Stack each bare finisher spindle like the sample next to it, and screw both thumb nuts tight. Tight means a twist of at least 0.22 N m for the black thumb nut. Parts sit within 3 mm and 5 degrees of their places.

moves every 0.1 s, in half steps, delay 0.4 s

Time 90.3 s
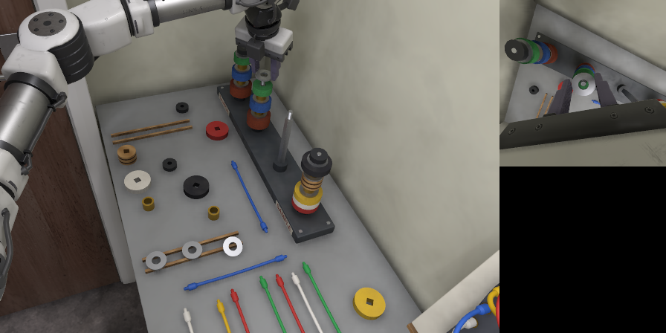C548 R521646450513597522586500450039e435598392

R498508499500500500515
hold
hold
hold
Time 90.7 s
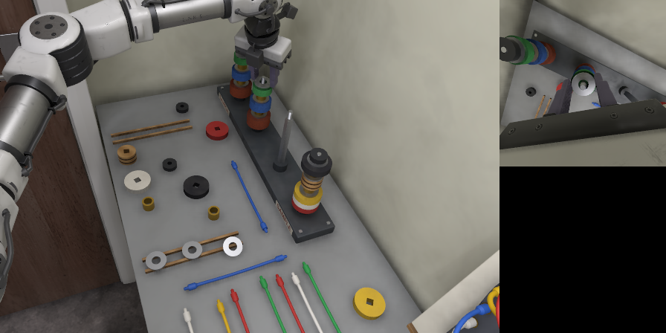C548 R521651450513597522586500450039e435600393

hold
hold
hold
R485494480
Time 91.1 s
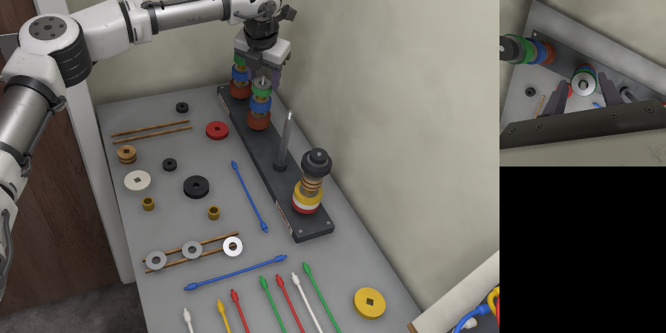C548 R521652450513597522586500450054e434600393

R465488461500500500497
R437490470497496503500e431488498
R415500494491494505500e436488496
R409516524489490506500
R411526544487490505500
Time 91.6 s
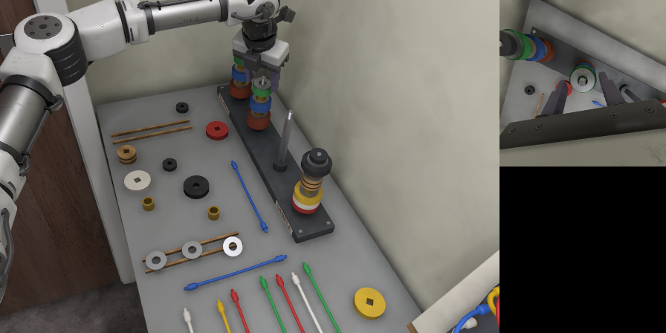C548 R519652447513597522586500450054e432600393

R414536552487490505500
R419546552489490506500e486522503
R424554550489490506500e491522500
R427558547489490506500
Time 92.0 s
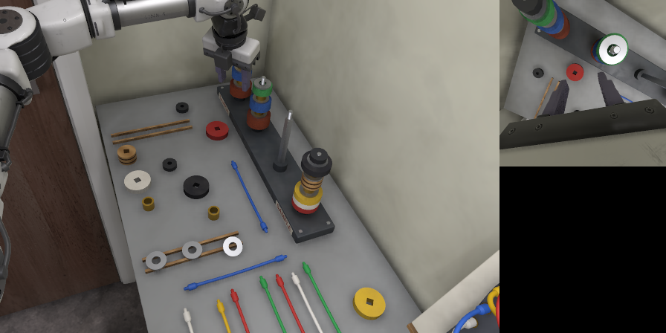C548 R502653447509598517589500454051e419599392

R433560543489490504500
R442556538491492505500
R452548529494492504500
R464542523494494504500
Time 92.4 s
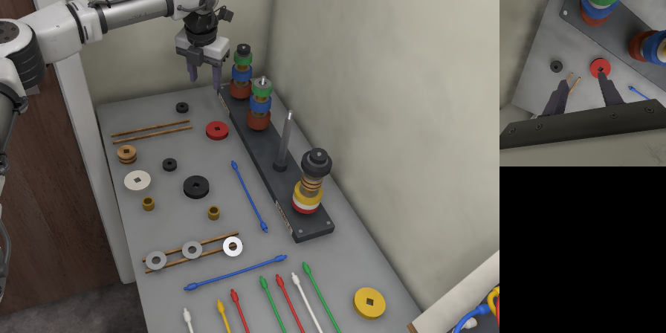C548 R485663459504600509592500461051e415604393

R478536516495496502500
R487530510
R494516504499498502500
R497504501
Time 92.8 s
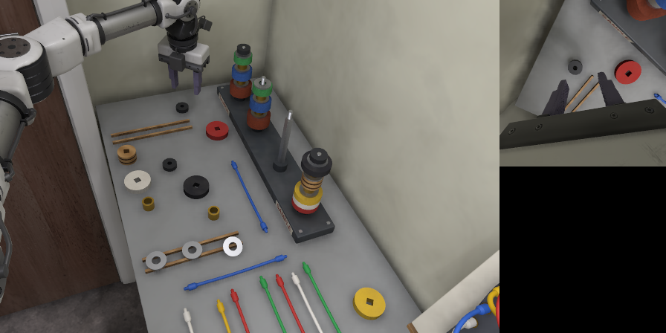C548 R473674466501600503594500467051e417611393

hold
hold
R500524500e502504501
R499546502
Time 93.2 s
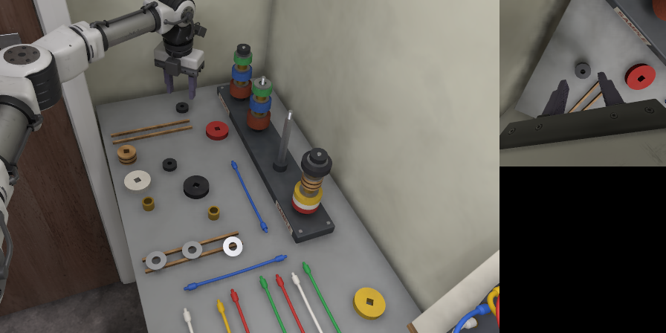C548 R471679468500600500595500468051e419615394

R500552500
R502544501
R500530500
R500520500
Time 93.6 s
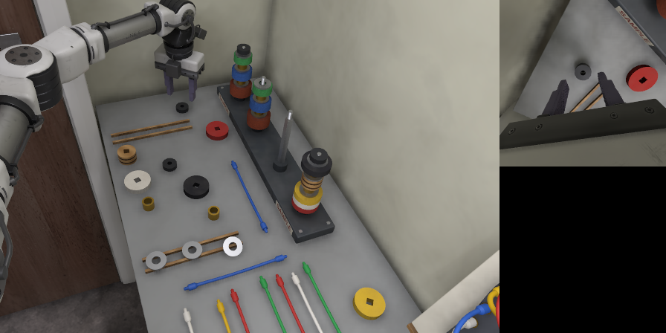C548 R471682468499600500595501468051e419615394

R499512502
hold
R500502500
R500502500500500500472
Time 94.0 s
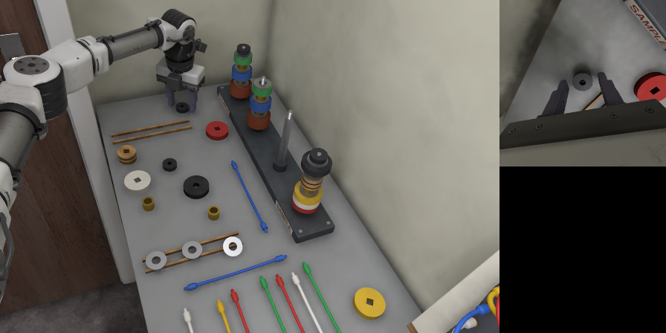C548 R471690468500600500595500468051e421620394

hold
hold
hold
hold
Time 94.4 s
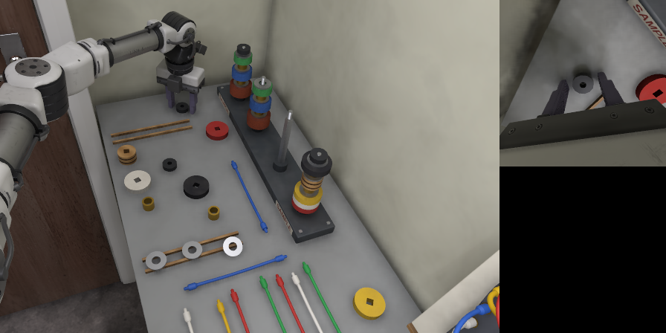C548 R471692468500600500595501468051e421621394

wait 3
R503472497
R509444493
R525422483e493454501
R541418470498498499500e498454499
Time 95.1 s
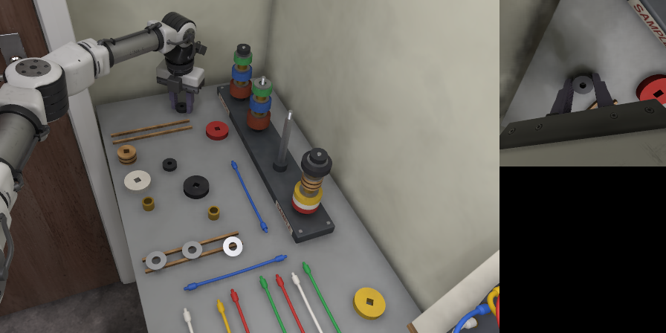C548 R471692468500600500595500468033e421621394

R551426463498492499500e504460500
R551438463498484499500e509466500
R547448466500474500500e513470501
R544452469500466500500e512472498
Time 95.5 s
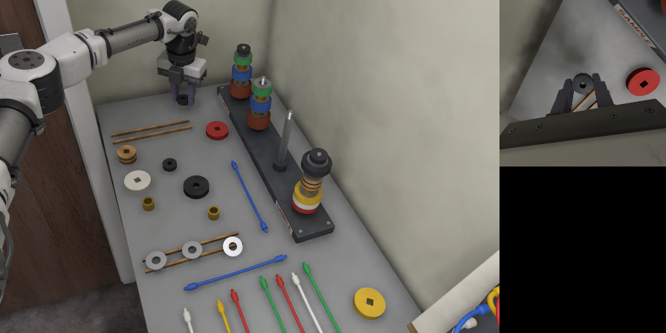C548 R473682466500600500595500468033e420616394

R541456472500462500500e515478500
R541458472498462499500e518478499
R541458472498464499500e517474496
R541458470500464500500
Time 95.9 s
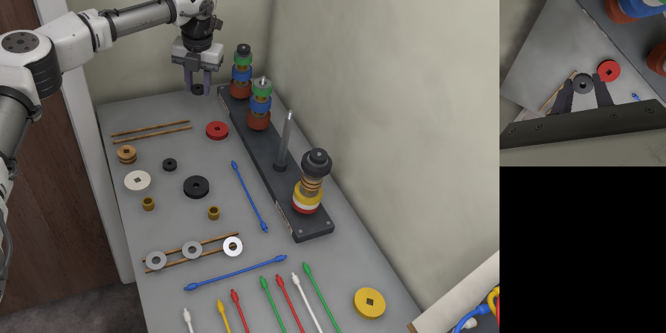C548 R484668459500600500598500479033e421608394

R541456470500462500500
R541456472500462500500
R542458473498464499500
R544458473498464499500
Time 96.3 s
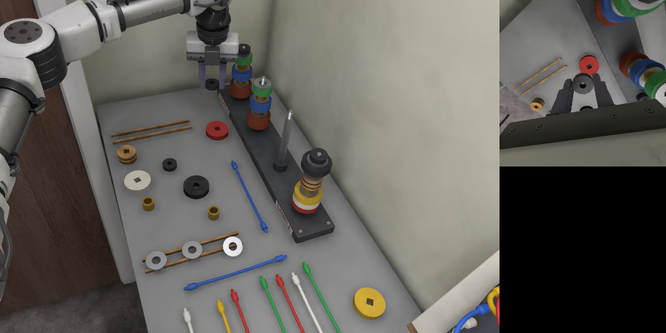C548 R492659453500600500600500507033e424603393

R547460477500462500500e535476494
R549466482500462500500e543476492
R556476496500464500500e559484489
R560488507500464500500
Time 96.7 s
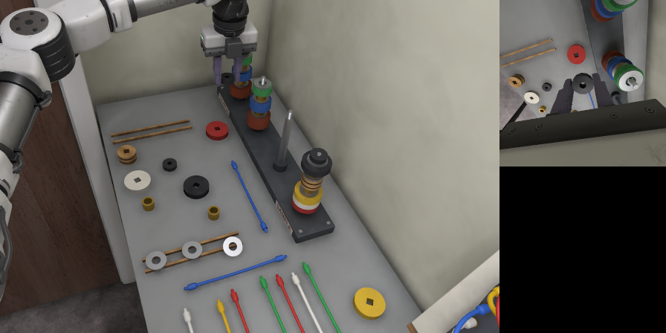C548 R501650446500600500594500534033e429598393

R561500511500464500500
R553506508500468500500
R542508503501474498500
R532508501501482498500
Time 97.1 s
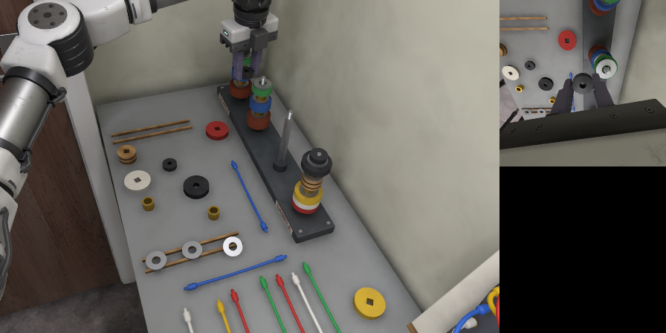C548 R512643443500600500581500558033e439594391

R517506501500490500500
hold
hold
hold
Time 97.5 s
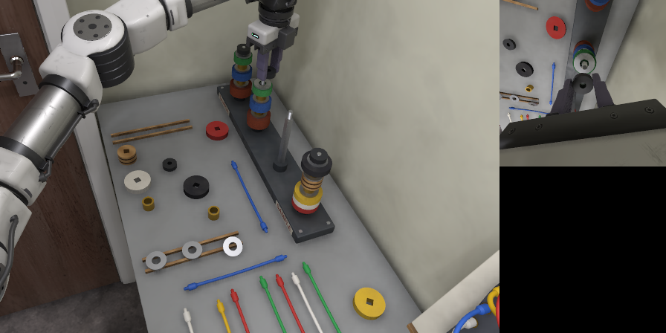C548 R523643444500600499566500575033e453596388

R492500508
R485502513
R480504515
R481504514
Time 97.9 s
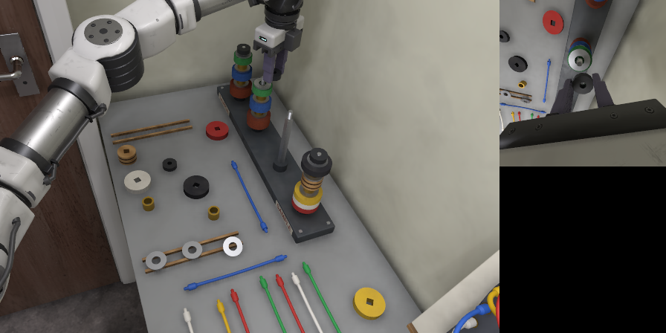C548 R525644444500600499562500578033e456596387

R484504511
R490504509
R494508504
R497510501
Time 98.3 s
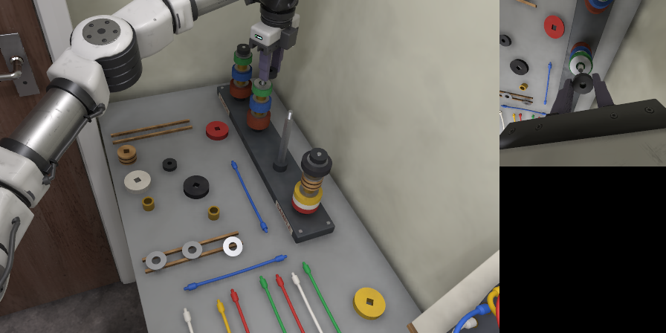C548 R523644447500600499562500578033e455597388

R500510500
R502508501
R502508501
R500508500
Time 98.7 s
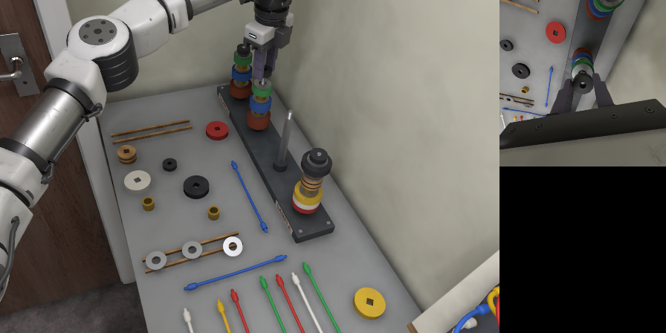C548 R520645448500600499562500578033e454597388

hold
hold
hold
hold
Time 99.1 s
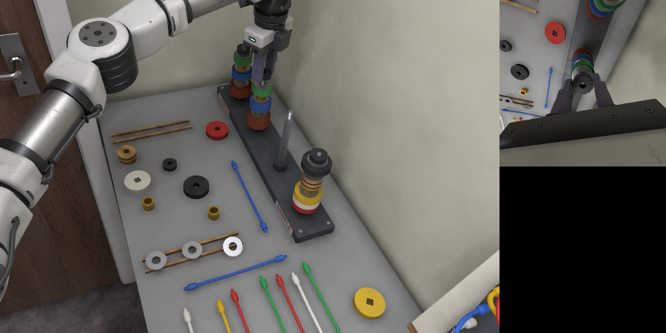C548 R520647449500600499562500578033e454598389

R500506500
R499512502
R499512502
R500506500502508501500
R500504500502544501500e496496500
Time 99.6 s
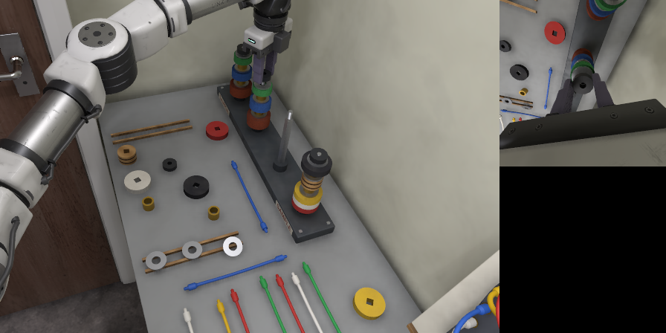C548 R520648448500600499562500578033e453599389

R500504500502584501500
R500504500502606501500
R500504500500610500500e498500499
R500504500500612500500
